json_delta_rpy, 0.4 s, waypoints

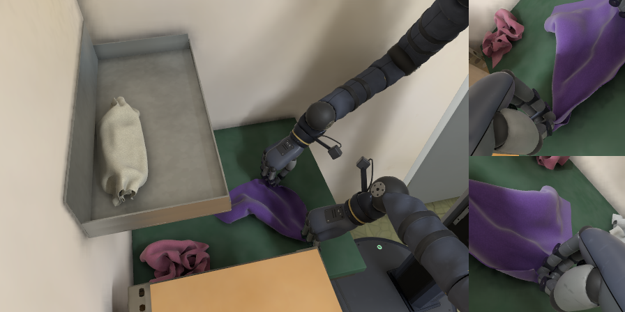R 436 -242 14, 5 1 -100, 99 15 6, 0, tips 17 49 120, 20 58 125, 3 54 124, -13 52 122, -27 54 109. L 409 -45 41, -1 0 -100, -96 28 1, 0, tips 13 -49 120, 17 -59 126, 4 -54 125, -12 -50 122, -28 -52 110. Camera 713 286 818, -18 -62 -76, -96 28 -1

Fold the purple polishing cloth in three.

{"right": {"position": {"x": -1.0, "y": -1.1, "z": 9.0}, "rotation": {"roll": 0.0, "pitch": 0.1, "yaw": 0.0}, "thumb": {"thumb_x": 2.7, "thumb_y": 19.1, "thumb_z": -10.4}, "index": {"index_x": 0.0, "index_y": -20.0, "index_z": -8.0}, "middle": {"middle_x": 0.8, "middle_y": -6.4, "middle_z": -3.1}, "ring": {"ring_x": 0.0, "ring_y": -0.6, "ring_z": 0.0}, "little": {"little_x": 0.0, "little_y": -0.5, "little_z": 0.0}}, "left": {"position": {"x": 4.6, "y": -0.3, "z": 7.6}, "rotation": {"roll": 0.0, "pitch": -0.2, "yaw": 0.0}, "thumb": {"thumb_x": 5.5, "thumb_y": -22.0, "thumb_z": -12.2}, "index": {"index_x": 2.3, "index_y": 21.2, "index_z": -9.3}, "middle": {"middle_x": 1.1, "middle_y": 8.2, "middle_z": -4.3}, "ring": {"ring_x": 0.0, "ring_y": 0.1, "ring_z": 0.0}, "little": {"little_x": 0.1, "little_y": 0.0, "little_z": 0.0}}}
